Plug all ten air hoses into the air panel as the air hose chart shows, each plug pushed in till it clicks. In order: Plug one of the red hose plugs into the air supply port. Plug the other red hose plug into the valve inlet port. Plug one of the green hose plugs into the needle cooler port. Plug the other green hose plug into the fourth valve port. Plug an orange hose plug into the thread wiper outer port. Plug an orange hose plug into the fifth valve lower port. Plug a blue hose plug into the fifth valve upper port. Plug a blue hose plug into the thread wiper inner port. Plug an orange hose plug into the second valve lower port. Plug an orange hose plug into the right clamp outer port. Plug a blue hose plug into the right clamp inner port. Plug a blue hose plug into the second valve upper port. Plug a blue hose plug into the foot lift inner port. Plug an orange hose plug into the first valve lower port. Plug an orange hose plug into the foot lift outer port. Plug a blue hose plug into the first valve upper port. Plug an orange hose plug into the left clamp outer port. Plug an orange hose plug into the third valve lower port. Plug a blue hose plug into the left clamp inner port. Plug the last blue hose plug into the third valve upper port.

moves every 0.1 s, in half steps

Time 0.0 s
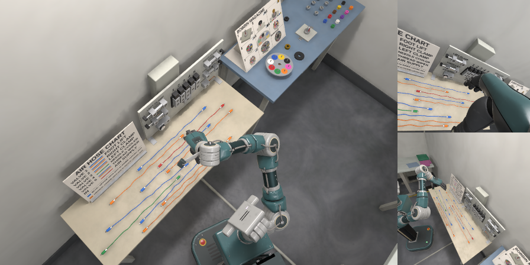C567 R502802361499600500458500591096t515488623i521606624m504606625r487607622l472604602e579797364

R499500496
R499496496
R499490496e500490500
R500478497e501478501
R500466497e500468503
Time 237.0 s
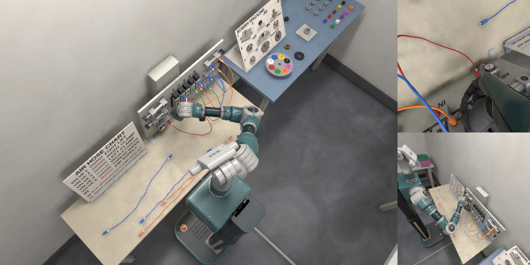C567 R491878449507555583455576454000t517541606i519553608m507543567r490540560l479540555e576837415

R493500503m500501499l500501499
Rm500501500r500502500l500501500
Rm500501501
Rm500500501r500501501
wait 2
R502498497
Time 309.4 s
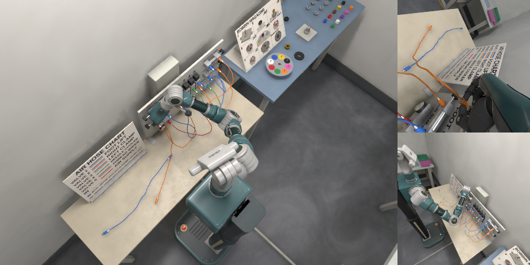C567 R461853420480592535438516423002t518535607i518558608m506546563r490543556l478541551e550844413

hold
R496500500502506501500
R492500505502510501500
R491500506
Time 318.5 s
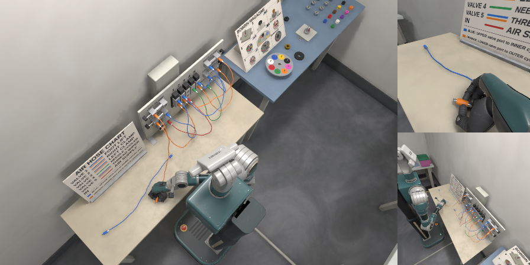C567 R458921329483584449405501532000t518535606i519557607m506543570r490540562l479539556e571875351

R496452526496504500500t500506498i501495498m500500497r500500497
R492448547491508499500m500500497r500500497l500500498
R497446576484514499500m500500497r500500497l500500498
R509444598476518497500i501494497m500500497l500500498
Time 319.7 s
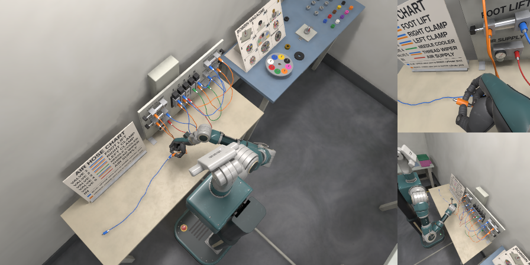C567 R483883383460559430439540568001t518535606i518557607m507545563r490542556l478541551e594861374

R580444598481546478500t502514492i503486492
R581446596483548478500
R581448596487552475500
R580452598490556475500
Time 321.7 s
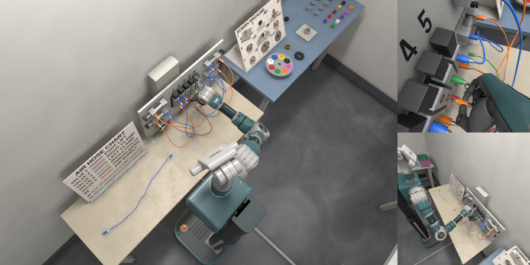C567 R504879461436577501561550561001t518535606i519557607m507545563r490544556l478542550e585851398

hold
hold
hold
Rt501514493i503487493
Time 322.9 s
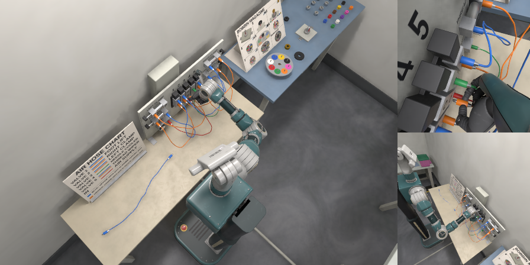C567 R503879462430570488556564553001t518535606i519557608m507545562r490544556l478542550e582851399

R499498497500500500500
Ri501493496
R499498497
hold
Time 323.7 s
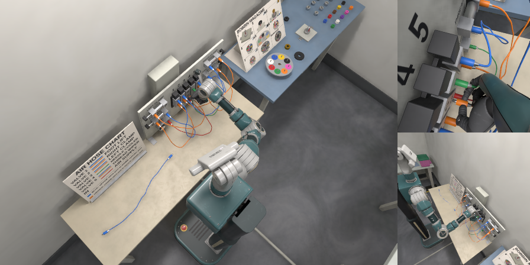C567 R502879463431571491559564549001t518535606i519557608m507545563r490544556l478542550e580851400

R489498507501508498500
R492498505500504500500t501508496i501492496
R496498502500502500500t502510495i501491495
Rt502511494i501489494
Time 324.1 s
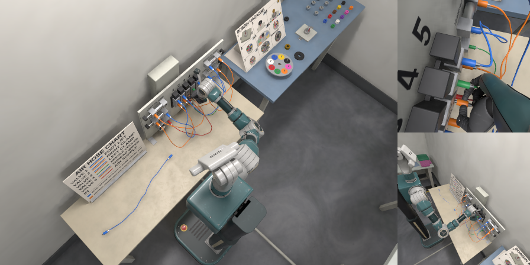C567 R502879463430571493561564547001t517535606i519557608m507545563r490544556l478542550e578851401

Rt502513493i501488493
Rt503514493i503487493
Rt503515492i502486492
Ri498486491
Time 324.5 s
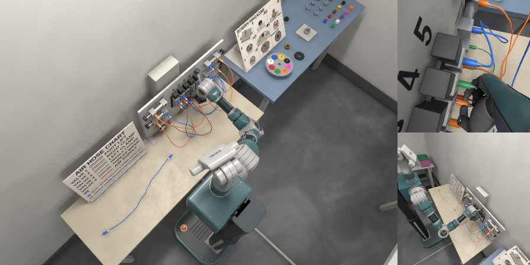C567 R501879464430571493561564547001t515535606i518556608m507545563r490544556l478542550e578851401

hold
R498498499
hold
Rt504516491i503485491
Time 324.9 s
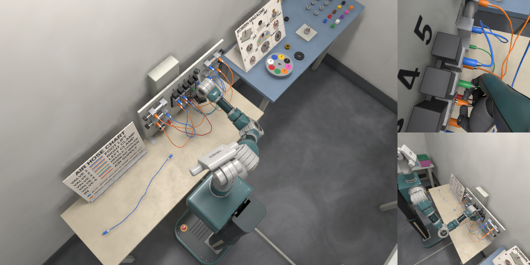C567 R501880464430572493561564547001t516535606i519556608m507545563r490544556l478542550e578851401

R497498501502504501500t504519489i503483489
R494498501502508501500i503482488
R493498503501510498500i504482488
R489496507499510497500t505519488
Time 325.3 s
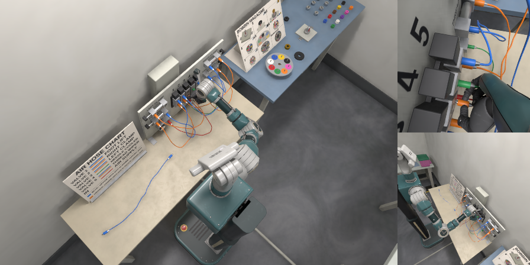C567 R501880464431572497564564544000t514535606i519556608m507545563r490544556l478542550e577852401

R487496509499510497500
R486498510499508497500
R486498510
hold
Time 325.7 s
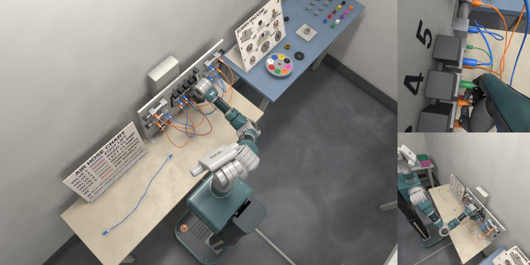C567 R500879465432573499567563540000t513536606i519556608m507545563r490544556l478542550e574852402

hold
hold
R495498504502498501500t506518490i504483489l500500501
R496498502502496504500t505511494i502490493m500499503r500499502l501499503
R499498502504492505500t504500499i500501498m500499506r500499505
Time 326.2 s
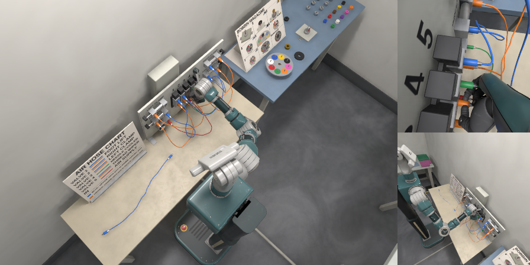C567 R500879465431572499566563541000t514536606i518557608m507545563r490543556l478541551e575852402

R501498498506490506500t504494502i499508500m500499510r500497509l500499505
R501498498505492503500t504493502i499508500m500500510l500499504
R503500495503494502500t503493502i499507501m499500508
R506496494t501498500r500500502l500500502
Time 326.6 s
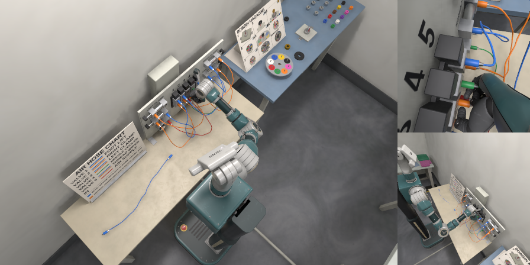C567 R500879465429570498562564546010t518529607i518565607m506544574r490540565l478540556e577852400

R511492493t500500499i500500501m499500503e519494500
R520490487t499501499i500499500r500500501l500500502
R533488478
R546482465504496498500m501500499l501499502
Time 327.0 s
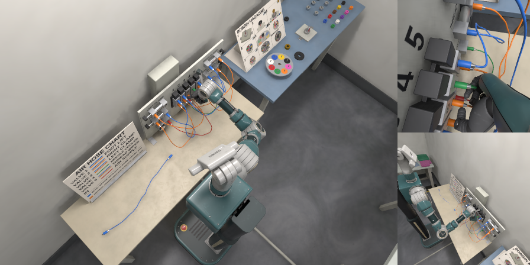C567 R504878463429570497561564547010t518529606i518566608m506543577r490540566l478540558e582852399

R557478458507490493500i500499500m501500498
R570468452515480484500
R581464450520472475500m500500498
R588480451525466468500
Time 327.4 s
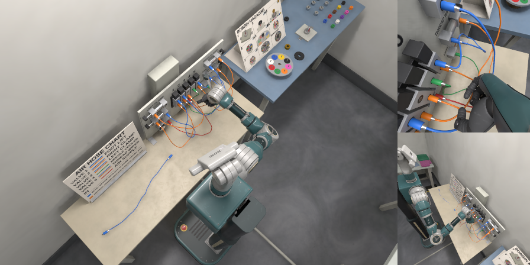C567 R518872454437577496561552560010t517529606i518565608m507543575r490540566l479539560e598847394

R587506453528462463500e591452453
R576542455529460462500e579458446
R560568458527460461500
R538586451526460459500
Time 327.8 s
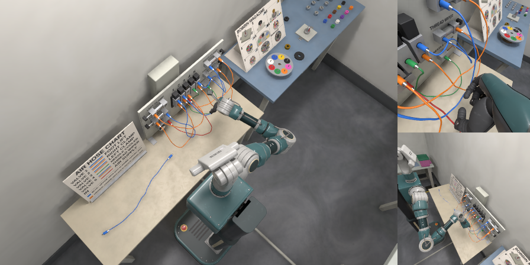C567 R535879446460592499550523583010t517529606i518565608m506543574r490540566l479539560e614839384

R519590441527460458500
R496586424525460457500
R477574410522462457500
R457560399521462459500
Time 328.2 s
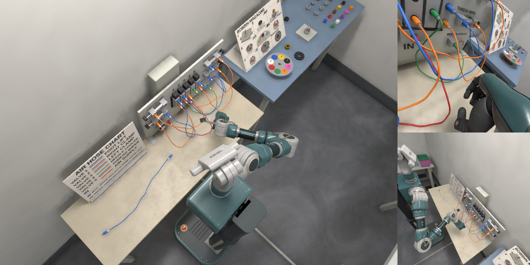C567 R537897431488599508527496596010t517529606i518565608m506543574r490540566l479539560e615840379

R445550392520460458500
R436544388517458459500
R427540387512456458500e432572481
R416536390510454459500e420572480
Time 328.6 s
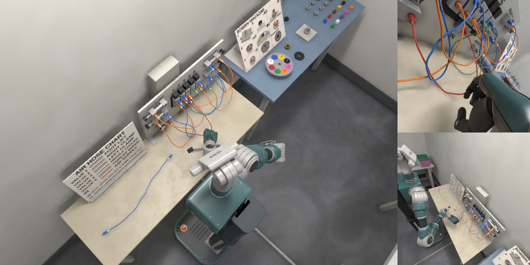C567 R526906409513597520494480598010t517529606i518565608m506543574r490540566l479539560e604854375

R408532395508454460500e411570477
R396530406505454463500e401564477
R386526423501454465500e391554485
R372520448500454467500e383544497
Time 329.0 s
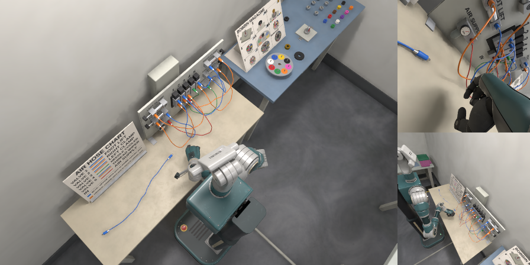C567 R506912391530590532458482589010t517529606i518565608m506543574r490540566l479539560e583868370

R367514468498454470500e381532505
R367510486495456473500e385520513
R376506497495460478500e395508516
R405502501496470483500e419500515
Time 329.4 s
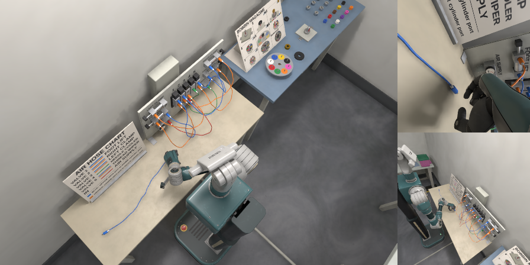C567 R479914387536583542430494571010t517529606i518565608m506543574r490540566l479539560e559873372

R437500503496480491500
R471500501498490496500
R491500499
hold
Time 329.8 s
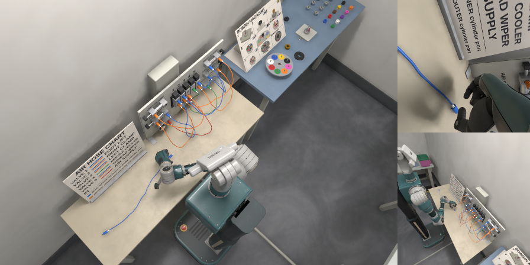C567 R470914387536582544424499565010t517529606i518565608m506543574r490540566l479539560e552872373

hold
R509512508504500498500
R517524518506500494500
R524530522508500491500
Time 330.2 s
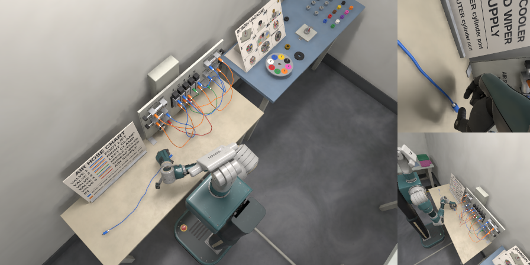C567 R472916389538580546424499565010t517529606i518565608m506543574r490540566l479539560e553872374

R520530520509500494500
R514530511
R507530504503500499500
R503518499
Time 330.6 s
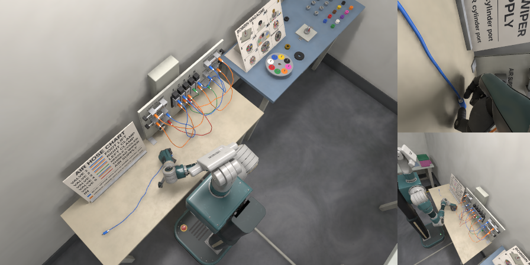C567 R475922393540577549424499565010t517529606i518565608m506543574r490540566l479539560e554872374

R501506498
hold
hold
R503502499t501505500i501495500
hold
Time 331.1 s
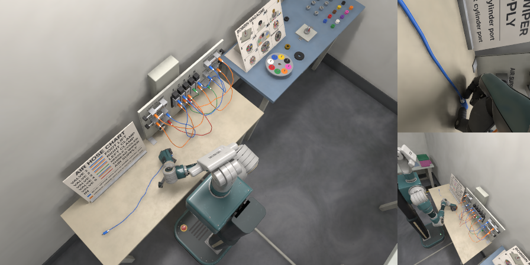C567 R475923393540578549424498565007t517531606i518563608m506543574r490540566l479539560e554872374

R503502499
Ri500495500
hold
Rt500497500i500500501
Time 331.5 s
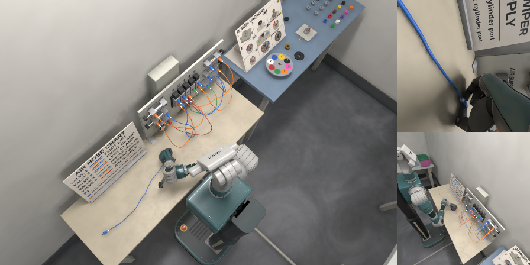C567 R475923393540578549424498565002t518534606i518559608m506543574r490540566l479539560e554872374

Rt501502498i501496498m500500499r500500499l500500499
R504502498t501509496i502491495m500500497r500500497l500500497
R502498497t502513493i503487492l501500497
R500492496t501512494i502488493m500500497r500500497
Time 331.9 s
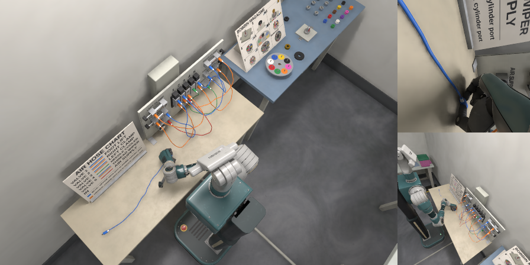C567 R476923393540577549424499565001t518534605i519558607m506543571r490540563l479539557e555872374

R497476493t501512494i502488494m500500497r500500497l501501498
R489460491498500499500t500507497i501492497m500500497l501500498
R473444490495494497500t500505497i501494497m500500497r500500497l500500498e475494513
R456432491491488492500m500500497r500500497l500500498e463492521
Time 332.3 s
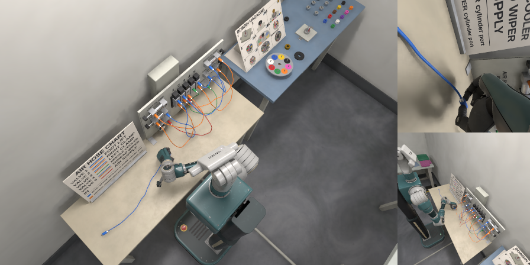C567 R472914392540578548422501563002t518534606i518558608m507543568r490540560l479539555e553872375

R447414497485476490500t500506497m500500497l500500498e458486533
R448398503478464486500m500500497r500501497l500501498e461480544
R469382511475454487500i501493497l500501498e479470560
R492374516475448487500t500508496i502492496m500501498e495464568
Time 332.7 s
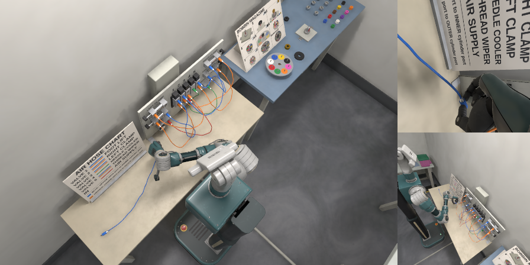C567 R463893393535581546409517539002t518534606i518558608m507543564r491541557l479540552e545868383

R512372519478444491500t500510495i502490495r499501499l500501499e511458573
R520374520483442494500t500511494i502489493e517454575
R528380520489440495500t501512493i502488492m500501499r499501499l500501499
R533384523493438496500t501514492i503487491r500502499
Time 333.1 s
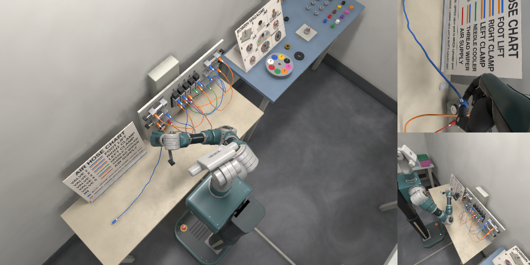C567 R467868398519585549403523497002t518534606i518558608m507545563r490542556l478542551e548859398

R544394528499438494500
R553410536502438494500i503487492
R560440555504438493500
R559468575508440495500
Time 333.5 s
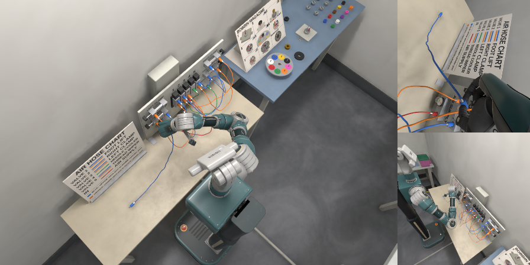C567 R476852408499583555414527456002t517534606i518558608m507545563r490543556l478542551e560846411

R542492595509446496500
R516502605509452496500
R491506596507464497500
R475502577504478498500
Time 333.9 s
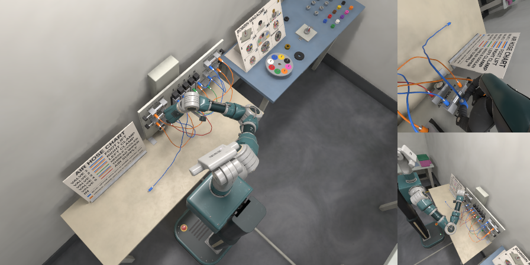C567 R478852428483581557432532434002t517534606i518557608m507545563r490543556l478542551e574836415

R476500546504490498500t502512494i503488493
R484498521t502513493
R493500503t501509496i502491495
R498498499t500506497i501494497
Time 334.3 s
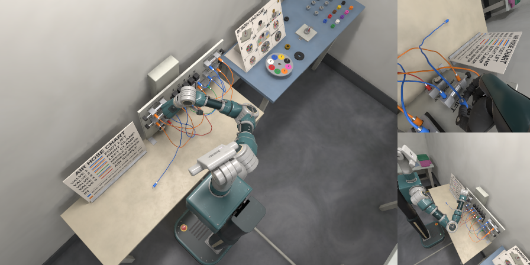C567 R475852433482580557434534433002t518534606i519557608m507545563r490543556l478542551e570835417

hold
hold
Rt501506497
hold
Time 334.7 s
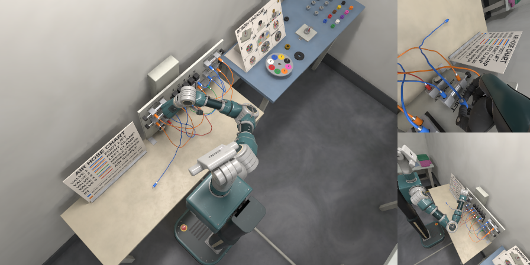C567 R475852433483580557434534433002t517534606i518557608m507545563r490543556l478542551e570835417

hold
R500498496
hold
hold
hold
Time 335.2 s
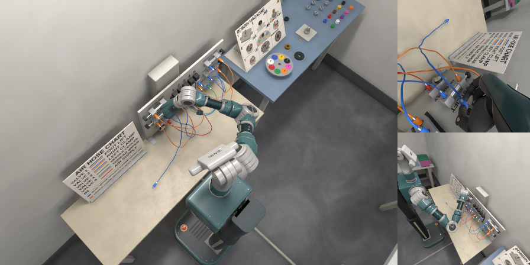C567 R475852433483580557434534433002t518534606i518557608m507545563r490543556l478542551e570835417

R496500502504494505500
R491498506507492507500
R491498506506494506500
R491500504
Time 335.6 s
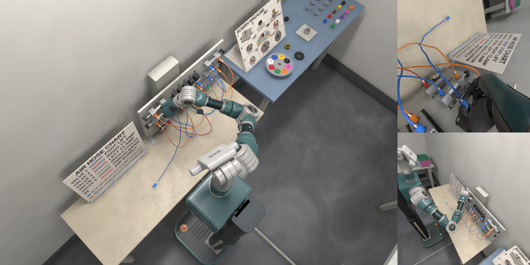C567 R473852435477577559435533432002t518534606i518558608m507545563r490543556l478542551e571836417

R490500505
R489498507500498500500
R492496505
Rt500507496i502493495
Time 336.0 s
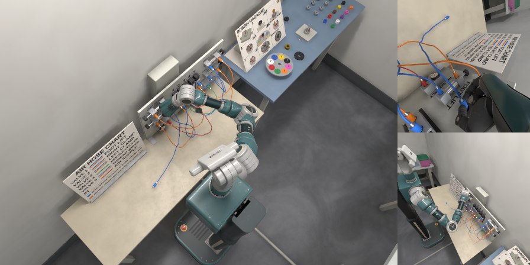C567 R472852436477578559436533431002t518534606i518558608m507545563r490543556l478542551e569836417

Rt500509496i502491495
Rt500510495i502490494
Rt500512494i502489493
Rt500515492i502485491
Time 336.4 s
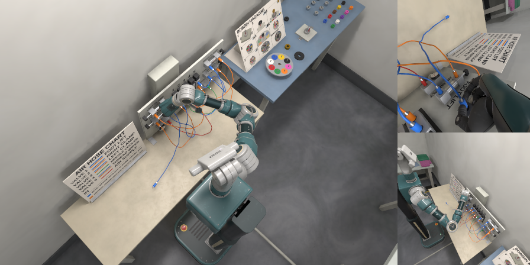C567 R472852436477577559436533431002t519534606i521557608m507545563r490543556l478542551e569836417

R497498501t501518490i503483489
R494498501t501519489i501483489
R491498504i502482488
R490496508502498501500
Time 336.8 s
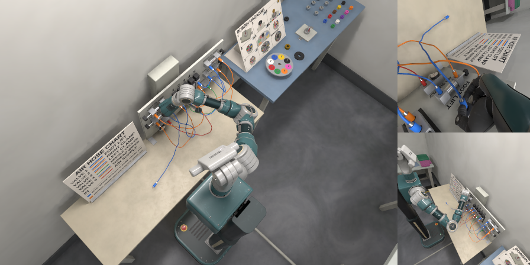C567 R471852436477578559436533431002t519534606i519557608m507545563r490543556l478542551e569836417

R489498510
R488498511
R489498510500500500500
hold
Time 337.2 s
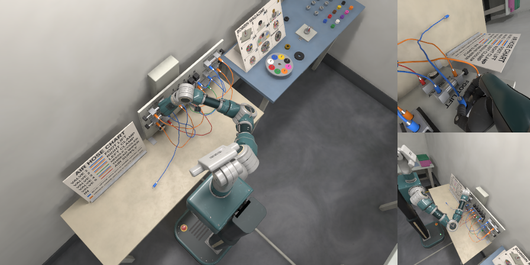C567 R470852437476578558437533430002t520534606i519557608m507545563r490543556l478542551e567836417

R494498506
hold
hold
R500500500502502501500t499515491i503486492
R504500498502504501500t499505498i501495498
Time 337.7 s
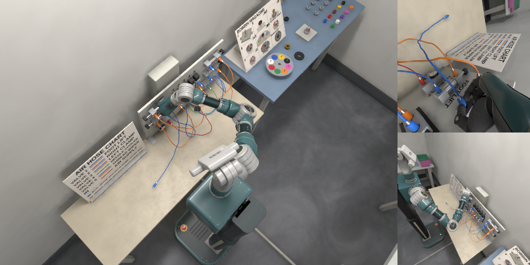C567 R470852437476577559437533430002t520534606i518557608m507545563r490543556l478542551e567836417

Rt500499500i500501500
R504502498t500498500
R507504493501508503500t501497500i500502500e510510492
R510504488501514506500i500503500
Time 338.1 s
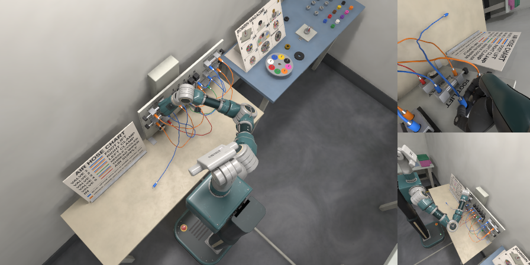C567 R471852437477577560434533432005t520532606i518559608m507545563r490543556l478542551e569836417

R509502486502512504500t500496501i499506500m500499502r500499501l500499501
Rt498497500m500499505r500499502
Rt497499500m500498507r500498506l500499504
Rm500499507r500499504l500499504
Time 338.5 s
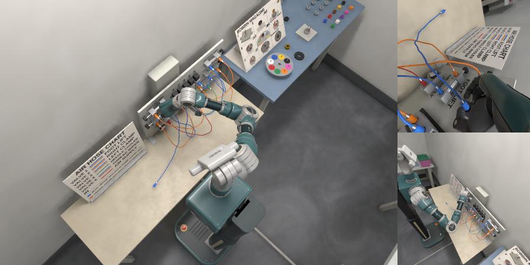C567 R472853436479576561430532436010t519529607i518564608m507544567r490542558l478541552e570838416

Rt498503500i500497500m500500507r500498508l501498508
R499498497500496500500t499505500i500495500
R499498497498494499500i501495500
Ri501495500
